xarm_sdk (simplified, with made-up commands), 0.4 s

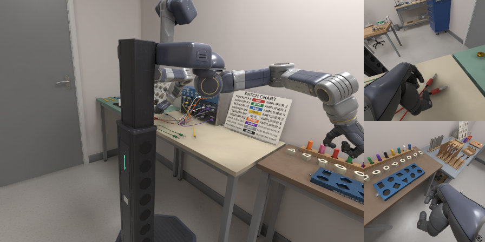R 244 -638 249, 30 32 -90, 42 -89 -17, 10, tips 17 29 106, 18 65 108, 6 43 74, -10 40 66, -21 39 59. L 386 560 53, -5 41 -91, 99 11 0, 11, tips 17 -28 106, 17 -66 107, 7 -44 74, -10 -40 66, -22 -39 59. Base. Camera -504 -718 496, 64 70 -30, 75 -66 6
right.set_servo_cartesian([243.8, -637.6, 249.3, -169.0, -23.5, 20.7])
right.set_gripper_position(92)
right.move_thumb(17.1, 28.8, 106.1)
right.move_index(17.7, 65.4, 107.8)
right.move_middle(6.5, 43.1, 74.4)
right.move_ring(-9.6, 40.4, 65.8)
right.move_little(-21.0, 39.4, 59.4)
left.set_servo_cartesian([385.7, 560.4, 52.9, -179.7, -24.3, 96.4])
left.set_gripper_position(102)
left.move_thumb(17.4, -28.1, 106.3)
left.move_index(17.4, -65.7, 107.5)
left.move_middle(6.6, -43.6, 73.7)
left.move_ring(-10.1, -40.2, 65.9)
left.move_little(-21.7, -38.9, 59.4)
base.move(0.0, 0.0, 0.0)

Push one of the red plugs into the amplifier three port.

right.set_servo_cartesian([243.4, -637.9, 248.4, -168.9, -23.6, 20.6])
right.move_thumb(17.2, 28.8, 106.1)
right.move_index(17.9, 65.4, 108.0)
right.move_middle(6.5, 43.1, 74.5)
right.move_ring(-9.6, 40.5, 65.2)
right.move_little(-21.6, 39.4, 59.5)
left.set_servo_cartesian([385.3, 560.7, 48.3, -179.9, -24.2, 96.3])
left.move_thumb(16.7, -28.3, 106.3)
left.move_index(17.2, -65.5, 107.4)
left.move_middle(6.5, -43.5, 73.2)
left.move_ring(-10.2, -40.3, 65.3)
left.move_little(-20.8, -39.6, 59.7)
base.move(0.1, 0.0, 0.0)
